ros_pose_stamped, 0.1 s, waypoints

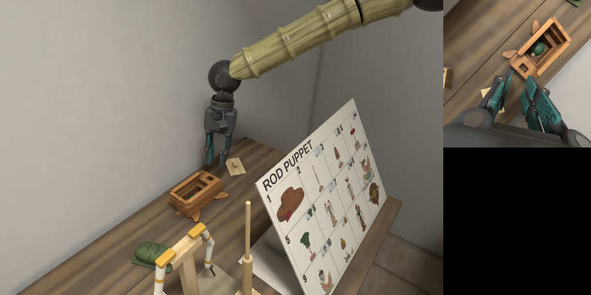R 857 -198 97, 2 21 -98, 93 35 10, 28. Camera 454 333 587, 48 -67 -57, -83 -56 -4
pose: {position: {x: 0.8567, y: -0.1975, z: 0.0972}, orientation: {x: -0.563, y: -0.819, z: -0.095, w: 0.051}}
gripper: {position: 0.0279}

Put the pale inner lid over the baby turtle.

pose: {position: {x: 0.8519, y: -0.2636, z: 0.0932}, orientation: {x: -0.419, y: -0.908, z: -0.025, w: 0.009}}
